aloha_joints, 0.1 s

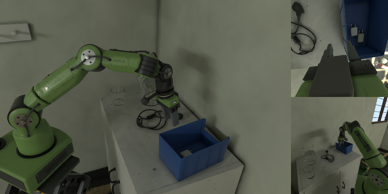R joints 49 49 -35 62 -47 50 8, 304 -474 151, 12 -20 -97, -59 -80 9, 47. Torso joints 253. Camera -395 -670 674, 79 35 -50, 41 -91 0
[0.861, 0.861, -0.608, 1.074, -0.818, 0.865, 0.135, 0.50, 0.253]

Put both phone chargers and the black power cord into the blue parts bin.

[0.713, 0.806, -0.683, 1.284, -0.796, 0.661, 0.077, 0.50, 0.253]
